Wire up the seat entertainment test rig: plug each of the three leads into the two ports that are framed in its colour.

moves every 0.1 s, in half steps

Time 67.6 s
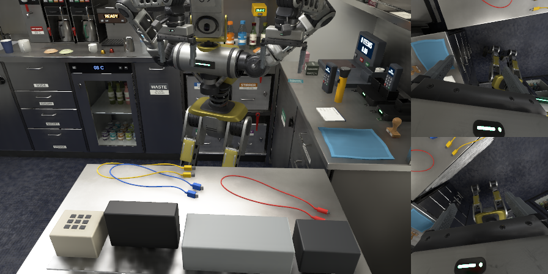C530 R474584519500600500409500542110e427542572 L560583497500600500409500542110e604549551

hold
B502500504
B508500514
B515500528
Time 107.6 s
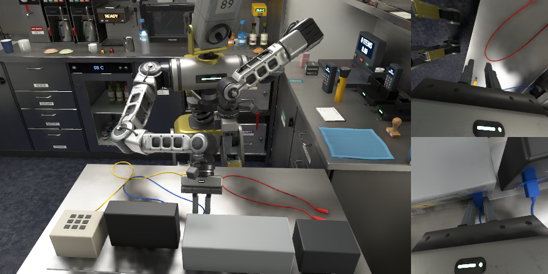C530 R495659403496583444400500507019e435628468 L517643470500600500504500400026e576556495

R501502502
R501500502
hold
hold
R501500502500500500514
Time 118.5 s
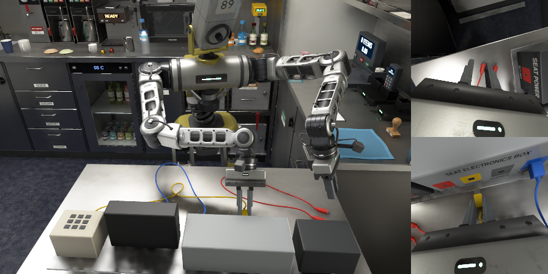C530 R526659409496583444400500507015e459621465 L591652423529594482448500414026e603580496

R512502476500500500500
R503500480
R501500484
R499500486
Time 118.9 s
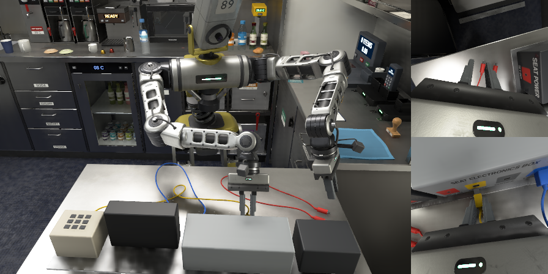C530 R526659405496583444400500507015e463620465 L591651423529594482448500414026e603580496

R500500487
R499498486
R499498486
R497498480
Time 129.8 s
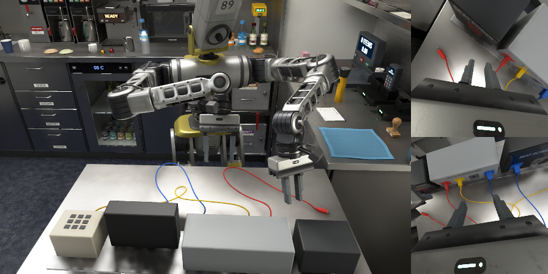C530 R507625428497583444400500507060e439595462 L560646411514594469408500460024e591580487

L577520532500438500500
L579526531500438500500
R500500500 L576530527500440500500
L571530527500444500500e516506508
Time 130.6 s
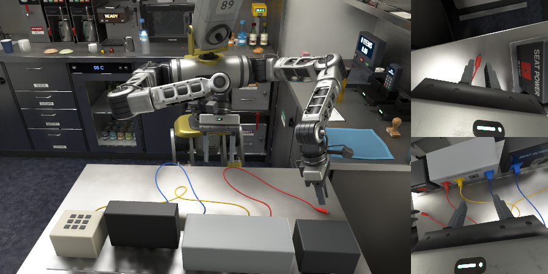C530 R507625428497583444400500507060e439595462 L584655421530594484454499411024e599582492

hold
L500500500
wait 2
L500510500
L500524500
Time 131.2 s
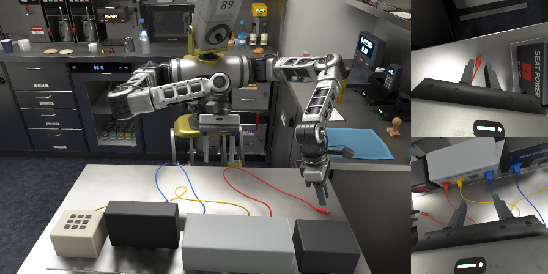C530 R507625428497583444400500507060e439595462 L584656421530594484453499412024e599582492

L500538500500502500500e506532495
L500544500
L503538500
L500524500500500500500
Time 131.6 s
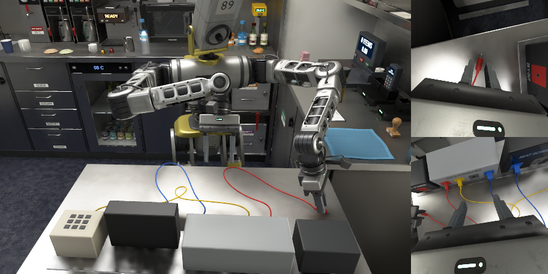C530 R507626428497583444400500507060e439595462 L585664421530594483453500412024e599588490

L498512501
L500504500500500500476
hold
hold
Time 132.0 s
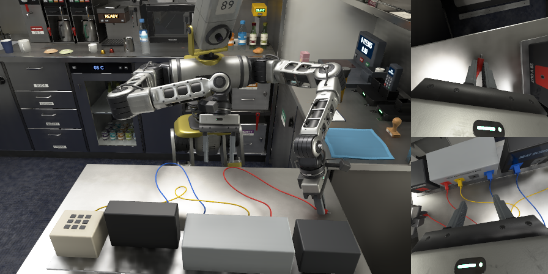C530 R507625428497583444400500507060e439595462 L585666421530594484453500412013e599589490

hold
L500496500
L499478498500504500500
L499458496500512500500
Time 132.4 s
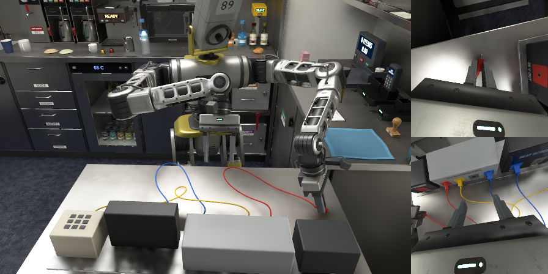C530 R507626428497583444400500507060e439595462 L584663421530594483451500413012e600588491

L497454490500530500500
L496464485500546500500
L494476479500556500500
L496488478500560500500e514496512
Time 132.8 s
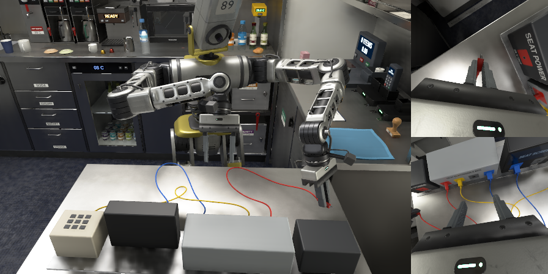C530 R507625428497583444400500507060e439595462 L583656417522594474424500435012e603586494

L494498479500560500500
L495500481500556500500
L495502484500548500500
L498502487500538500500
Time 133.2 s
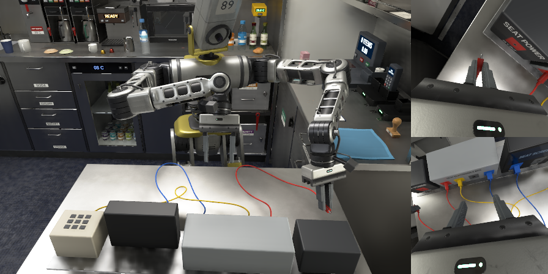C530 R507625428497583444400500507060e439595462 L583656414510594467405500469012e606587495

L497500490500528500500
L498502494500518500500
hold
L499500498499502498500
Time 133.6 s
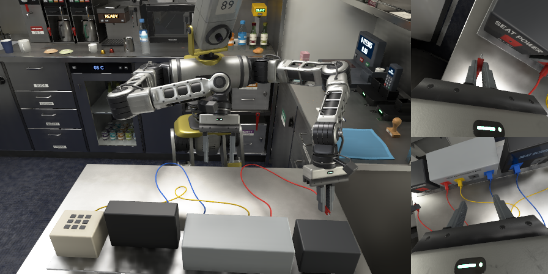C530 R507626428497583444400500507060e439595462 L582656412507594466402500480012e606589496

hold
hold
hold
L488502491500510500500
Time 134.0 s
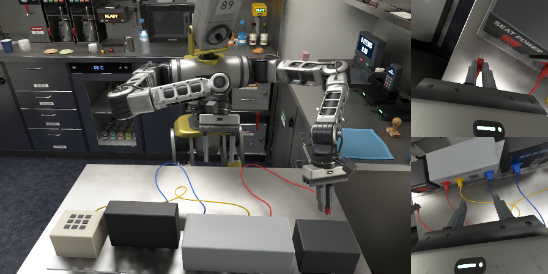C530 R507625428497583444400500507060e439595462 L582656412507594466402500481012e606589496

L473504481500522500500
L460506467498530501500
L457506463497532500500
L465504464497524500500
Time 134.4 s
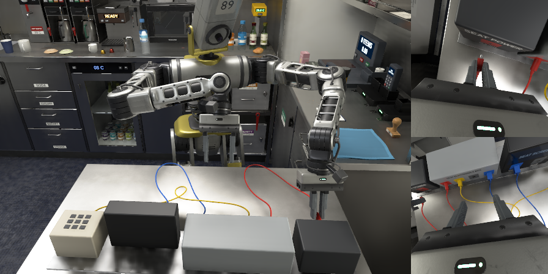C530 R507625428497583444400500507060e439595462 L574657405499593464400500502012e601592491

L479502469498514501500e473508481
L492502476500506500500e476502485
L498500484500502500500
L499500488
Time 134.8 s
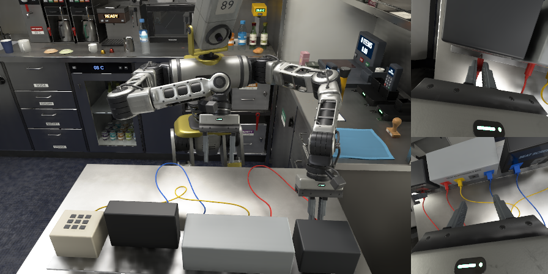C530 R507626428497583444400500507060e439595462 L572658401497593464400500507012e596593488

L499500488
L500500487
L499498486
L498498484
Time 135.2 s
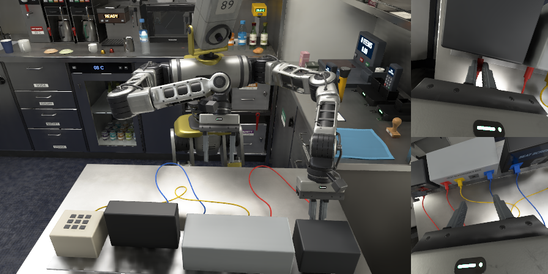C530 R507625429497582444400500507060e439595462 L572658399498594465400500507012e594594486

L497498482
L498498484
hold
hold
hold
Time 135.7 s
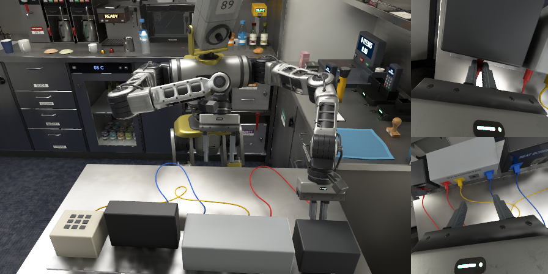C530 R507625429497582444400500507060e439595462 L572658398498594466400500507012e592595485

L499500486
L498500481
L498500481
hold
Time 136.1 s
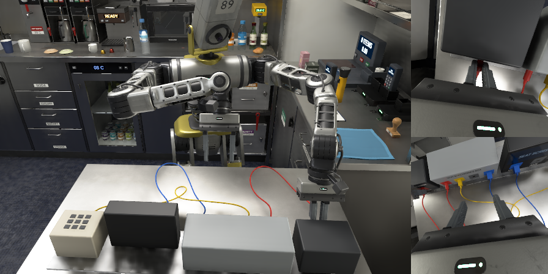C530 R507625429497582443400500507060e439595462 L572658397498594467400500507012e591595484

hold
L501500492
L501500502
L500500503
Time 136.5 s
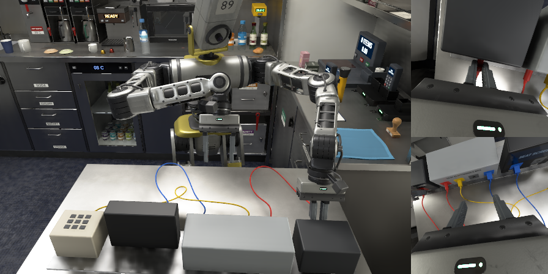C530 R507626428496583444400500507060e439595462 L572658398497593465400500507012e593595485

L500500503
hold
hold
L500500503500500500515
hold
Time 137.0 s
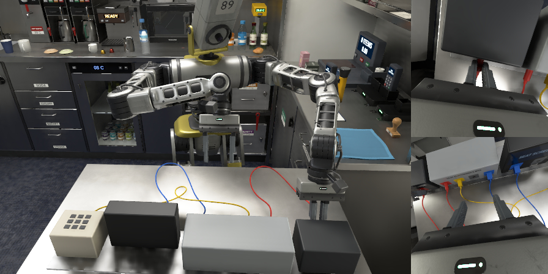C530 R507626428497583444400500507060e439595462 L572658398498593464400500507015e594595486

hold
hold
L501490504
L501470512
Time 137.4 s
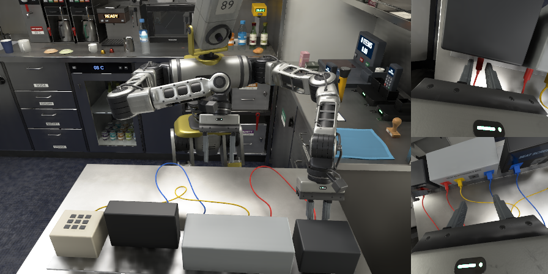C530 R507626428497583444400500507060e439595462 L572657398498593464400500507027e594594486

L502446526
L505424546e539446535
L506418564500500500540
L505424576500500500540
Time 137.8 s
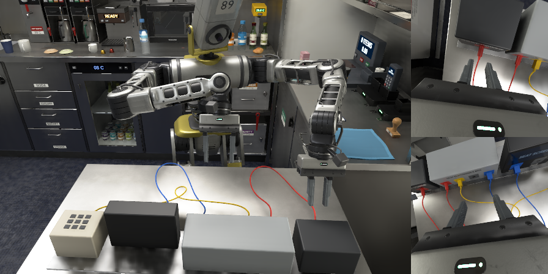C530 R507625428497583444400500507060e439595462 L573643407498593464400500507033e602584493

L505444569502500499537
L503462550503500500500
L502480529
hold
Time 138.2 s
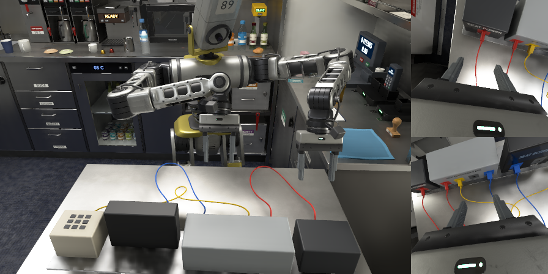C530 R507625428497583444400500507060e439595462 L573633419498593464400500507070e609580502

hold
L500500500
hold
hold
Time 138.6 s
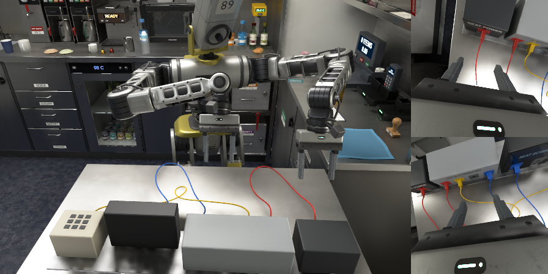C530 R507625428497583444400500507060e439595462 L573633419498593464400500507070e609580502

hold
hold
hold
hold
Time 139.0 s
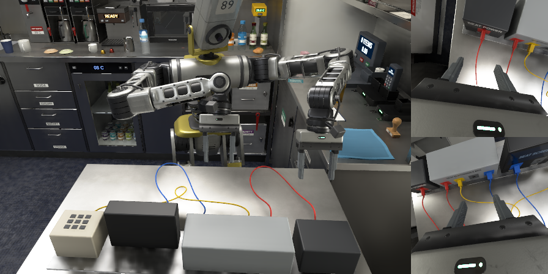C530 R507625428497583444400500507060e439595462 L574633419498593464400500507070e609580502

done
